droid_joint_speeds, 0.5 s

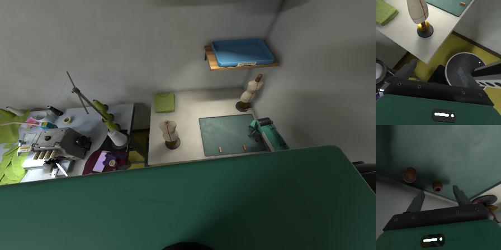R joints 2 33 -5 72 17 -58 48, 502 -581 47, 26 -27 -93, 73 68 0, 75. L joints -49 21 11 127 61 -56 101, 248 254 206, 39 -54 -74, -89 -42 -16, 110. Torso joints 900. Base. Camera 117 -25 915, 49 -5 -87, -12 -99 -1

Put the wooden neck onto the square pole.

[0.10, -0.04, -0.03, -0.25, 0.01, 0.14, -0.07, 0.61, 0.00, 0.00, 0.00, 0.00, 0.00, 0.00, 0.00, 0.00, 0.000, 0.000, 0.000, 0.000]
